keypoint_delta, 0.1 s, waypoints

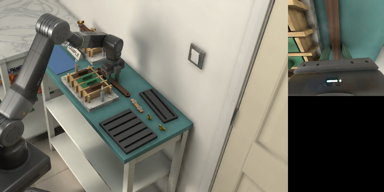R -71 1220 1473, 0 100 0, 77 0 64, 38. Base. Camera 1234, 5 66 75, 100 -7 0

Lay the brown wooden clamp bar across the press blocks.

R500499500517501514484500485 B500500500
